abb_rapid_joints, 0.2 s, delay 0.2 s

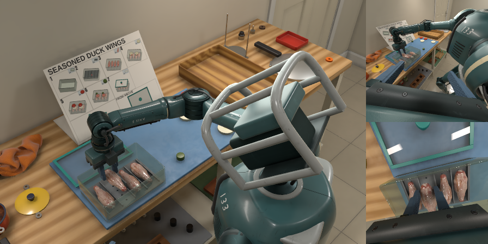R joints 81 21 -80 72 -100 94 74, 552 -107 945, 0 -1 -100, -41 -91 1, 35. L joints -13 59 59 137 -38 85 -43, 236 238 1191, 19 -90 -39, -97 -10 -24, 110. Torso joints 405. Base. Camera -9 576 1921, 30 -68 -66, -91 -41 0
T_ROB_R: MoveAbsJ [81.3,21.0,-80.5,71.7,-99.9,93.8,73.8], vmax, fine, tool0;
T_ROB_R: g_MoveTo 34.7;
T_ROB_L: MoveAbsJ [-12.6,58.7,58.9,136.7,-38.4,85.2,-42.7], vmax, fine, tool0;
T_ROB_L: g_MoveTo 110.0;
Set_torso [405.2];
Set_base [0.0,0.0,0.0];

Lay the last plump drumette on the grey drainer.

T_ROB_R: MoveAbsJ [78.5,21.5,-81.3,71.5,-101.5,90.4,73.2], vmax, fine, tool0;
T_ROB_R: g_MoveTo 32.0;
Set_base [-0.1,-0.1,0.0];
